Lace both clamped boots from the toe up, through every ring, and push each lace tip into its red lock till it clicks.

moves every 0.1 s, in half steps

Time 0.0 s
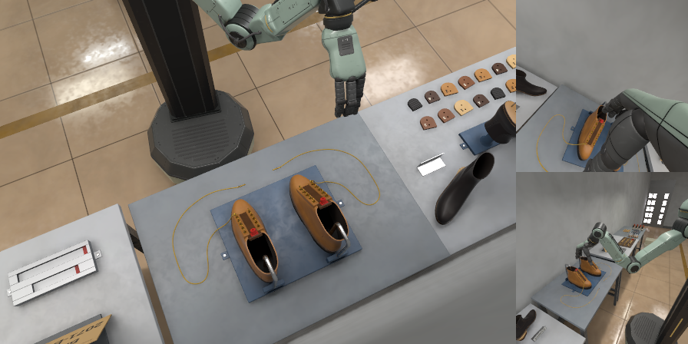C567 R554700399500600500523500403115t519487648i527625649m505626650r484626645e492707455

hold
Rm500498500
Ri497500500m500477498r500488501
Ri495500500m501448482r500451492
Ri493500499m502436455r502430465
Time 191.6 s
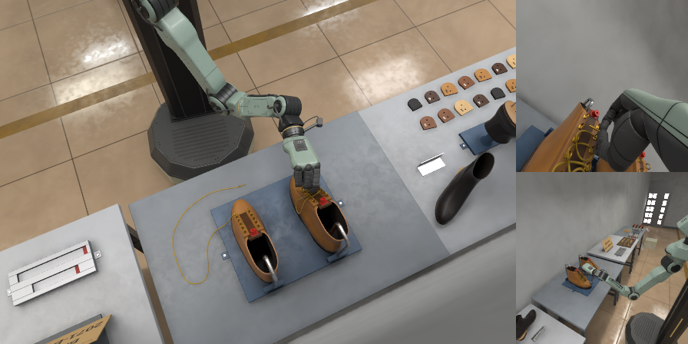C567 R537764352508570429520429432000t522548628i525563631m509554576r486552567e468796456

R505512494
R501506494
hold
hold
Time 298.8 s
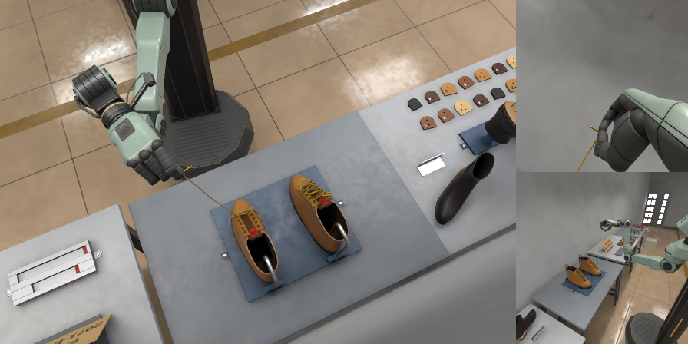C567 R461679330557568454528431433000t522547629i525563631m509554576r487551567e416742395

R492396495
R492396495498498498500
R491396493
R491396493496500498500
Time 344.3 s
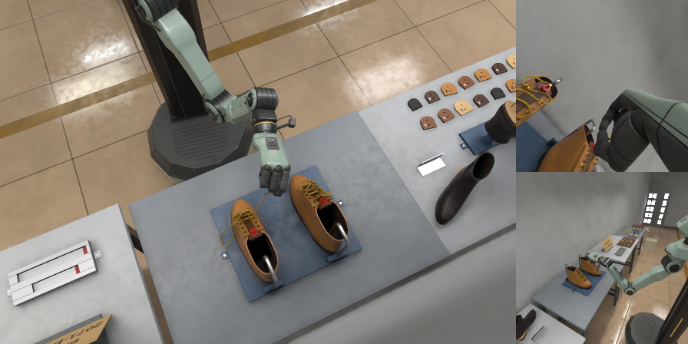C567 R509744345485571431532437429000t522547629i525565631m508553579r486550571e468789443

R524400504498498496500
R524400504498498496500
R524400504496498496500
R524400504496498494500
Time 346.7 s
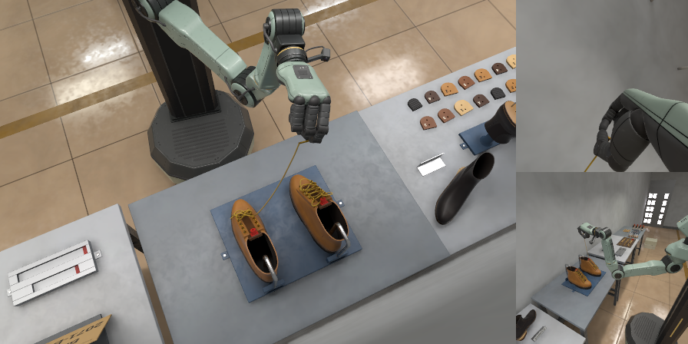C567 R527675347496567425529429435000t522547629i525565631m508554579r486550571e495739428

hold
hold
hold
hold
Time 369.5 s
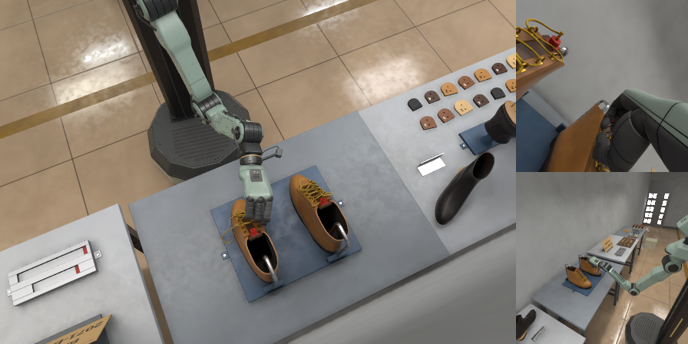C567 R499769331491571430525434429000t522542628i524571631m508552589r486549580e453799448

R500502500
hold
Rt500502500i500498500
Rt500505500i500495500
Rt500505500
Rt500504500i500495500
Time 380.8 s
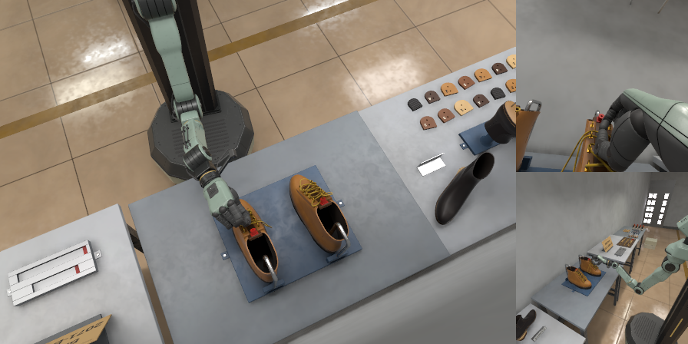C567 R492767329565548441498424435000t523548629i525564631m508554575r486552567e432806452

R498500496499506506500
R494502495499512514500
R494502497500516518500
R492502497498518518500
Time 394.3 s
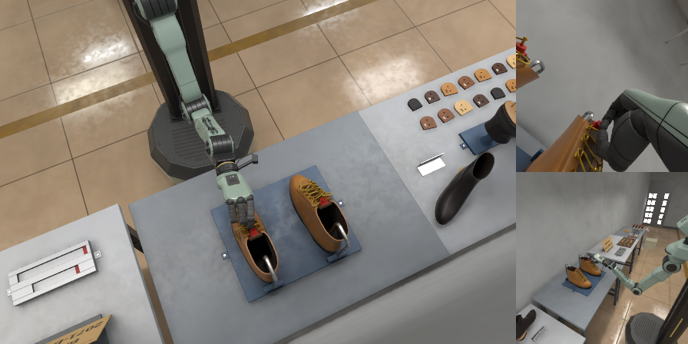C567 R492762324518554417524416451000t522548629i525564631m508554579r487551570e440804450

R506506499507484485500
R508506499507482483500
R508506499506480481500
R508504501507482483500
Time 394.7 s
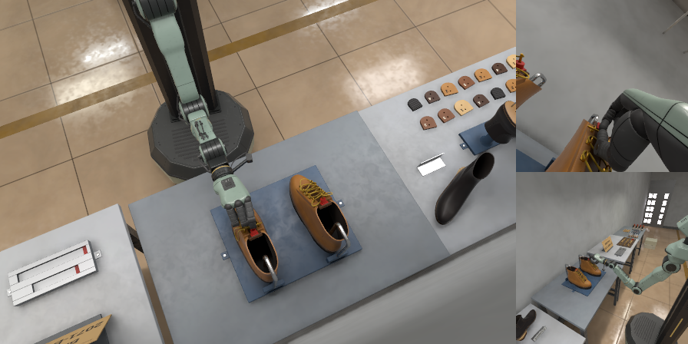C567 R495763324535554424520416449000t522548629i525564631m508554579r487551570e438804449

R506502501507484485500
R504500502503490492500
hold
hold
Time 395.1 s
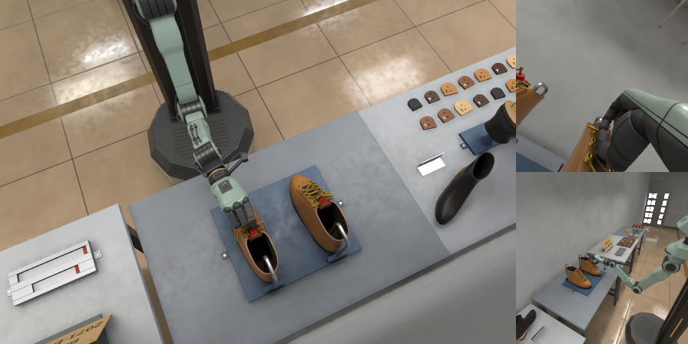C567 R496763325544554428518416448000t522548629i525564631m508554579r487551570e436804448

hold
hold
hold
hold
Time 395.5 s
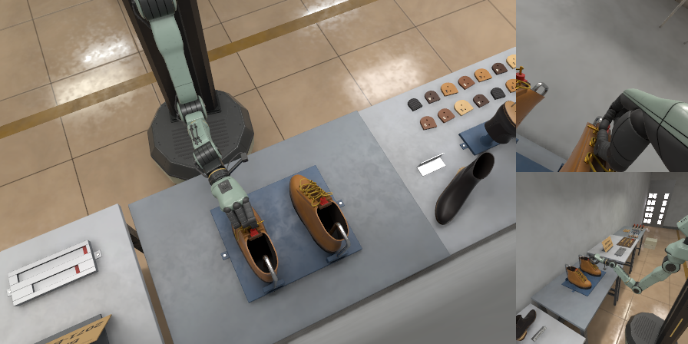C567 R496763325544554428518416448000t522548629i525564631m508554579r487551570e436804448

hold
Rt500502499i500498498m500499502r500499502
Rt500498499i500502499m500499506r500498506
Rt500495500i499505500m499499509r500498508
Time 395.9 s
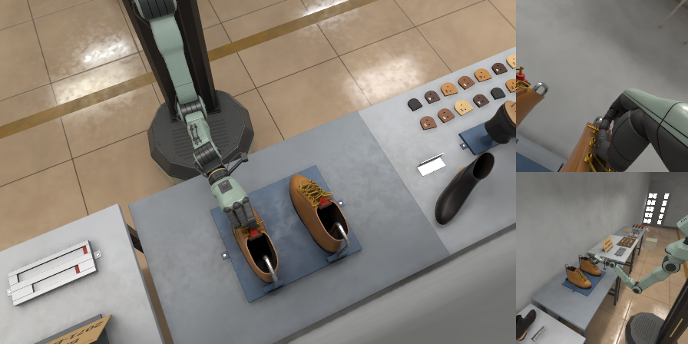C567 R496763325544554428518416448000t522548629i525565631m508553581r487550571e436804448

Ri499506500r500499507
hold
Rt500498500m500500502
hold
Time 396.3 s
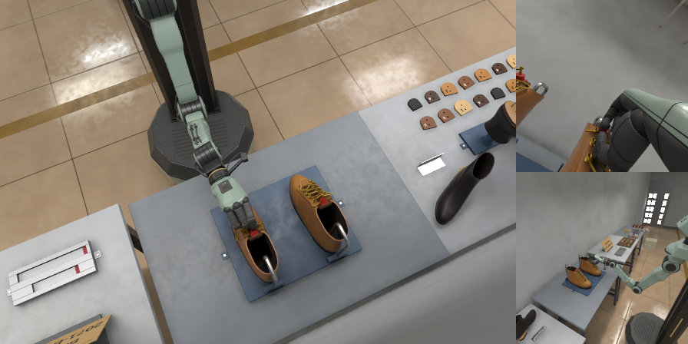C567 R496763325544554428518416448000t522543629i524570631m508552589r487548579e436804448

hold
R496496502
R491490507
R487484511
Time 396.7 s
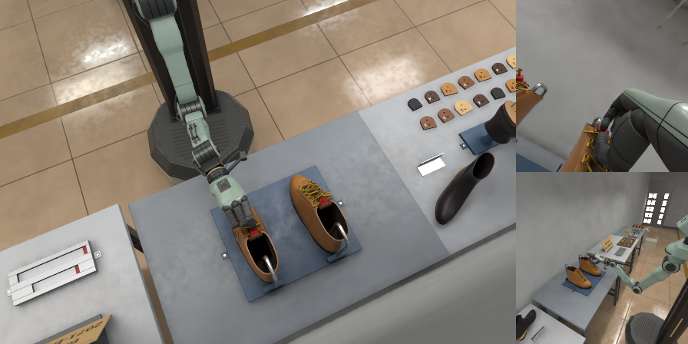C567 R494762326544554428518416448000t522542628i524571631m508552590r487549580e436804448

R487484511
R491490507
hold
hold
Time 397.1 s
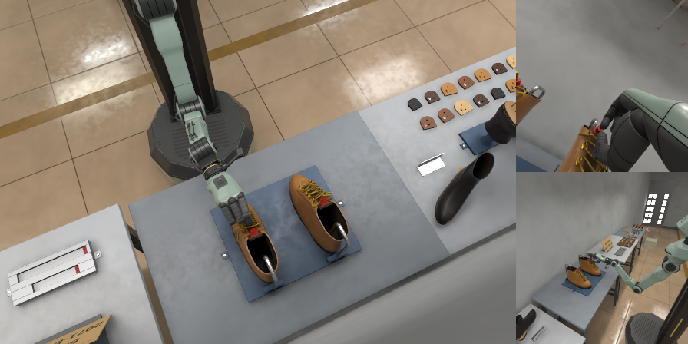C567 R493760327544554428518416448000t522542628i524571631m508552590r487549580e435804449

R510500503503506514500
R519500508504512528500
R519498510505514532500
R519500510505514532500
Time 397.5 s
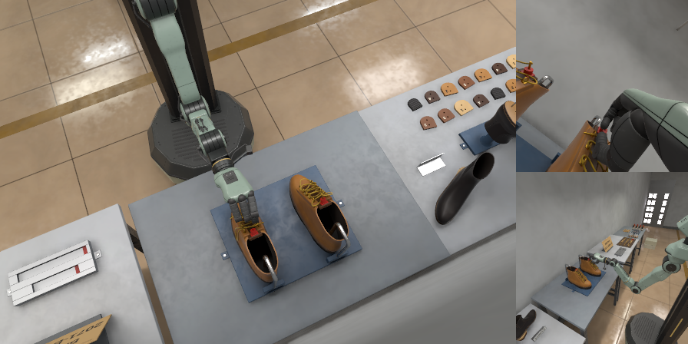C567 R495760329529562427528421445000t522542629i524571631m508552590r487549580e440802447

R519500508505514532500
R519500508505514532500
R519502508507514534500
R521502506505512532500
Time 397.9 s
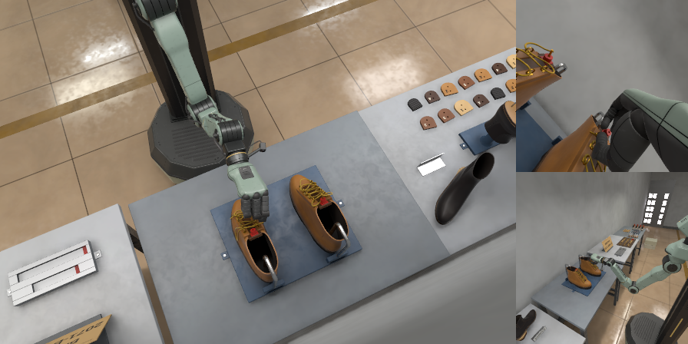C567 R498761330505569428540432438000t522542629i524571631m508552590r487549580e448799444

R518508500504510526500
R516514495504508520500
R511514491501506510500
R505514488500502504500
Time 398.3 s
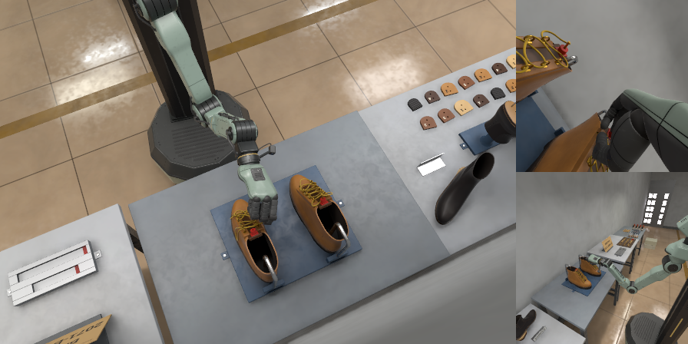C567 R501764329490570429545440434000t522542629i524571631m508552590r487549580e453796443

R501512488
R497508490
hold
R500502500
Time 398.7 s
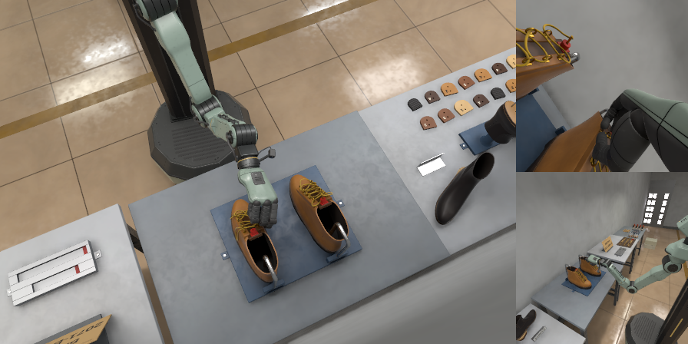C567 R501765328490570429546440434000t522542629i524571631m508552590r487549580e453796443

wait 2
Rt500502500i500498500
Rt500505500i501495500
Rt500505500
Rt500504500i501495500
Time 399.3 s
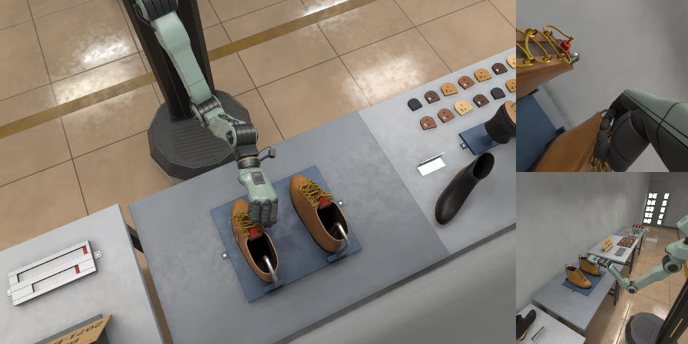C567 R501765328490570429546440434000t522547629i525566631m508552590r487549580e453796443

Rt500503500i500495500
R506502501t500501500i500499500
R514504505t500501499i500498498m500500499r500500499
R521500508t501504497i501496496m500500497r500500497
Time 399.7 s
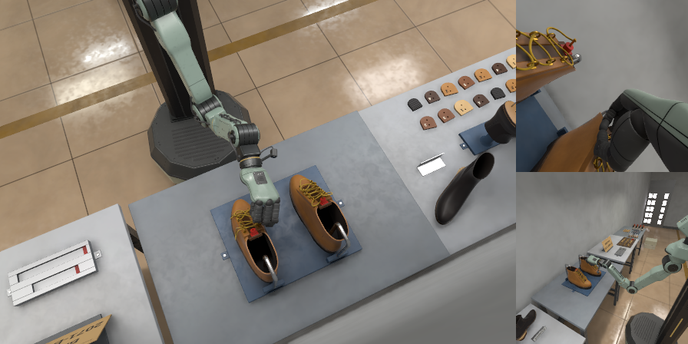C567 R503766328490570429546440434000t522547629i525565631m508552590r487549579e453796443

R521494512t501506496i501494496m500500496r500500496
R518488519m500500496
R514478523t501506497m500500496r500500497
R512464525500500498500m500500496r500500497
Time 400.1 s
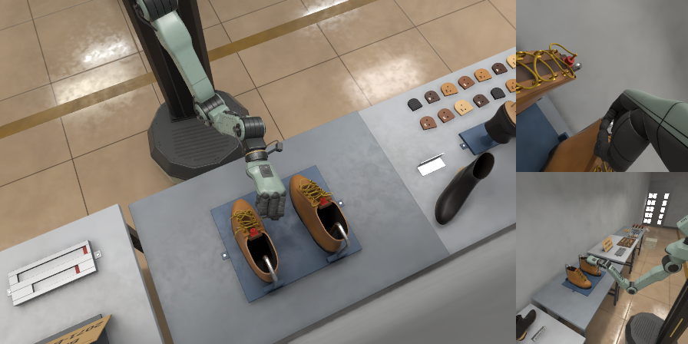C567 R507762333490570429546440434000t522547628i525565630m508552584r487549575e456796444

R512454523500502496500m500500496r500500497
R521442514497504494500m500500496r500501497
R529432508497504492500
R534422503495506488500i501494497m500500496r500501497
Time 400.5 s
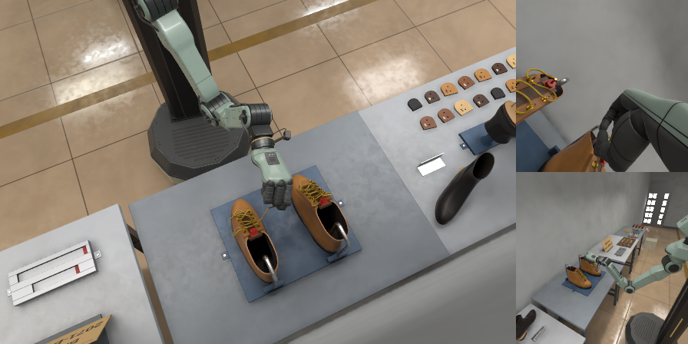C567 R512749336492569428540436434000t522547628i525565630m508552579r487550571e462791441

R538418501495506486500
R538424499495506488500m500501497r500501497
R532434499495506488500
R526446500495504490500
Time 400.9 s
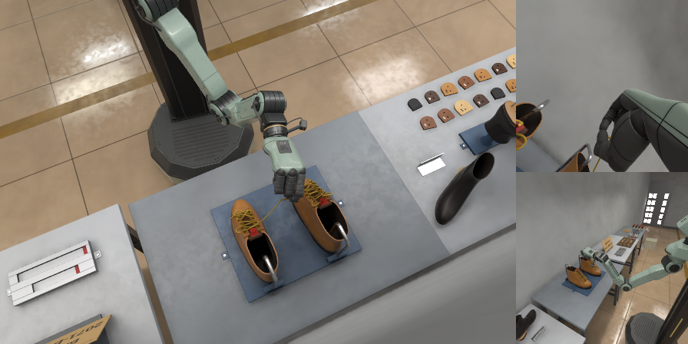C567 R520732335495567426531431435000t522547629i525565631m508553576r487551568e472782437

R520458500497502494500
R510478501498502496500
hold
hold
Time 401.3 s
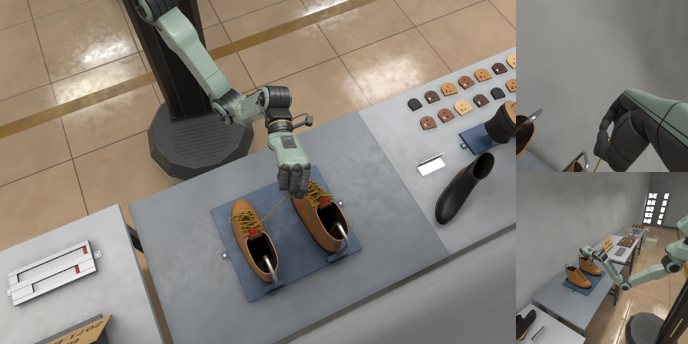C567 R522728336496566425529429435000t522547629i525565631m508553576r487551568e475778436

hold
Rm500501500r500501499
hold
R502496500
R506488501
R508482503
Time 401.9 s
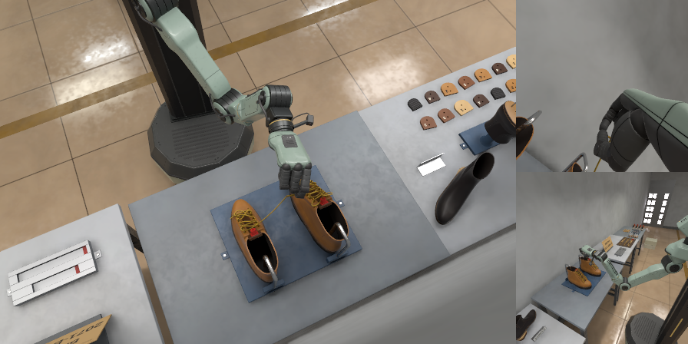C567 R523727336496566425529429436000t522547629i525565631m508554576r486552567e475777436

R508480505
R506486503
hold
hold
hold
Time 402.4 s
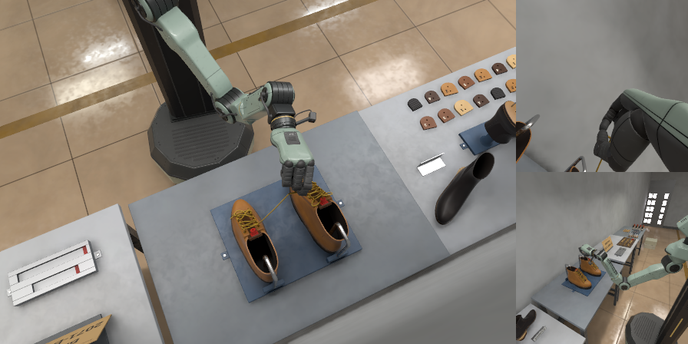C567 R524724336496566425529429436000t522547629i525565631m508554576r486552567e477775435

hold
hold
R492516497497498494500
R481532492493496487500
R475546484490494479500
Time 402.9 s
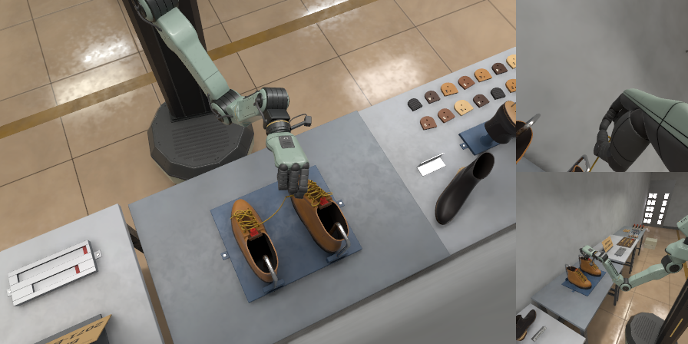C567 R522729335502564423525425439000t522547629i525565631m508554576r486552567e473780436

R470556480488494475500
R466560481486494473500
R464560481484494473500
R462552481482496473500
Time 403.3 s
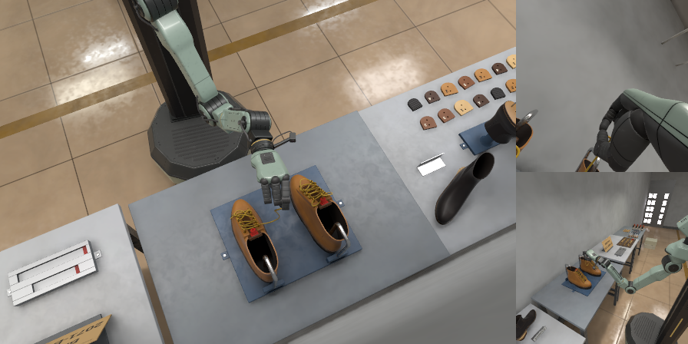C567 R515742330518553417511415448000t522547629i525565631m508554576r486552567e460793443

R462540481480500474500
R462528481480504474500
R462520483480504476500
R461514485480504480500
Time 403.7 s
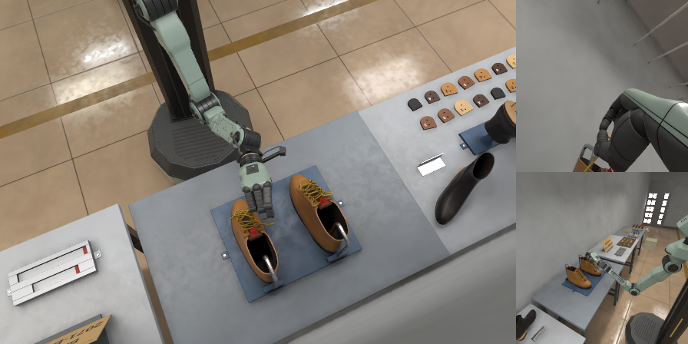C567 R507747326524535410493408462000t522547629i525565631m508554576r486552567e451800448

R461512485485506483500
R465512487489504489500
R469514489
R473512488
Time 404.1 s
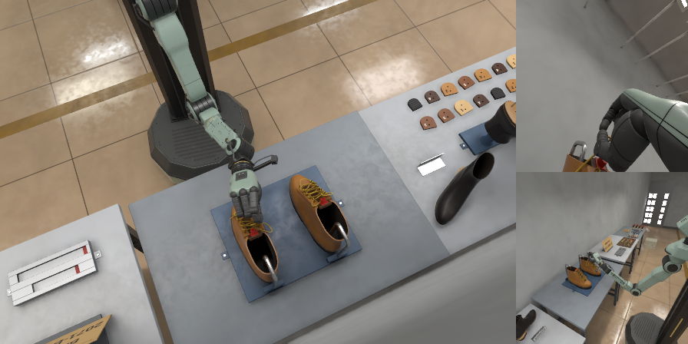C567 R499749323525528407486406468000t522547629i525565631m508554576r486552567e446802450

R477510492
R486506495
hold
R500500500
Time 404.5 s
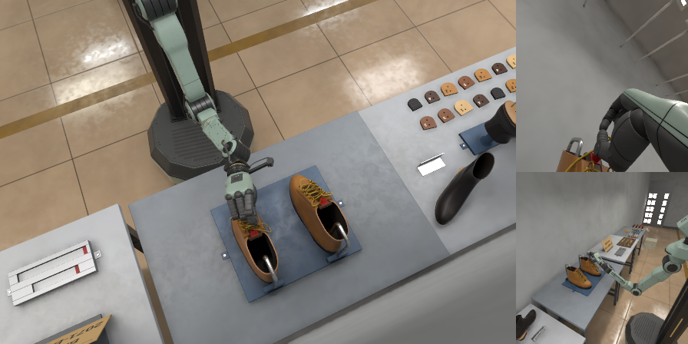C567 R497750322525528407486406468000t522547629i525565631m508554576r486552567e445803450

hold
hold
hold
R498504502508496497500
R496508502514492497500
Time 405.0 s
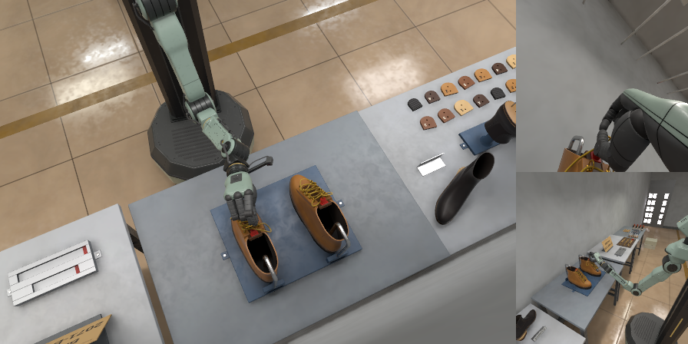C567 R496751322527531409486408464000t522547629i525565631m508554576r486552567e444803451

R496508504518490498500
R498508504520488500500
R498508504520486498500
R496510504522484498500
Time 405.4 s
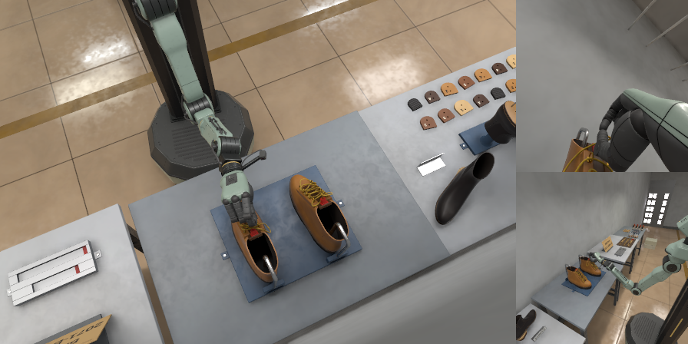C567 R496754324536544417489414450000t522547629i525565631m508554576r486552567e443803449

R496512504526484498500
R496512504528484498500
R499514506528482498500
R496514504524484498500
